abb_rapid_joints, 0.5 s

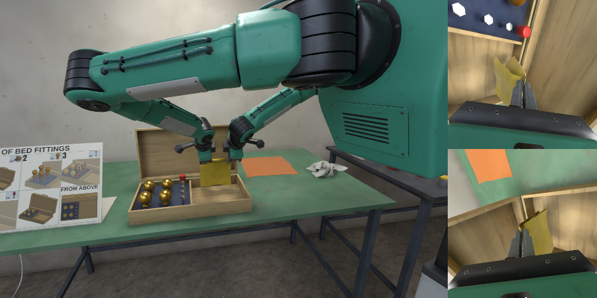R joints 83 -9 -116 81 45 -76 32, 606 150 166, 65 -7 -76, -73 23 -65, 4. L joints 81 55 -112 109 34 -38 -16, 631 255 166, 61 -21 -77, 76 -12 64, 3. Torso joints 780. Base. Camera -208 524 494, 88 -37 -30, -40 -92 -2
T_ROB_R: MoveAbsJ [83.3,-8.8,-115.8,81.2,44.8,-76.2,31.9], vmax, fine, tool0;
T_ROB_R: g_MoveTo 3.9;
T_ROB_L: MoveAbsJ [81.0,55.2,-111.9,108.7,33.8,-38.5,-16.3], vmax, fine, tool0;
T_ROB_L: g_MoveTo 3.4;
Set_torso [779.6];
Set_base [0.0,0.0,0.0];

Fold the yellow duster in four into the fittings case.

T_ROB_R: MoveAbsJ [83.3,-8.8,-116.7,80.2,43.2,-76.7,32.5], vmax, fine, tool0;
T_ROB_R: g_MoveTo 0.8;
T_ROB_L: MoveAbsJ [79.1,54.7,-110.1,107.6,29.5,-38.0,-13.7], vmax, fine, tool0;
T_ROB_L: g_MoveTo 5.0;
